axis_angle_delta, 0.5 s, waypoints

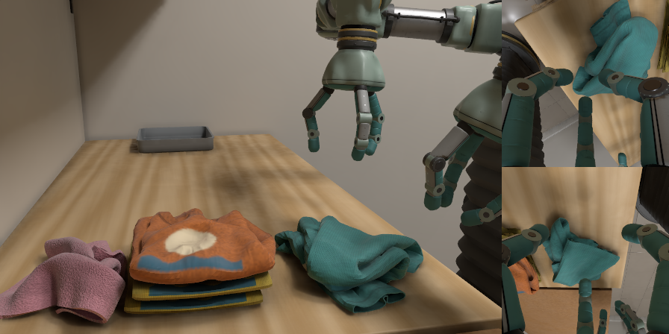R 484 -41 140, 8 9 -99, -82 58 -2, 89, tips 0 -52 147, 46 26 146, -46 26 147. L 434 164 111, 33 -16 -93, 94 17 30, 34, tips 0 25 146, 21 -12 147, -21 -12 147. Base. Camera 769 642 289, -18 -95 -24, -98 19 0

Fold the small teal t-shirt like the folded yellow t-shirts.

right position: 0.0 0.0 0.0; gripper: 8.9; thumb: 0.0 0.0 0.0; index: 0.0 0.0 0.0; middle: 0.0 0.0 0.0
left position: -1.5 -1.6 -1.1; rotation: 0.09 -0.24 -0.97 18.5; gripper: 3.4; thumb: 0.0 -0.1 0.0; index: 0.0 -0.1 0.0; middle: 0.0 0.0 0.0
base: 0.0 0.0 0.0
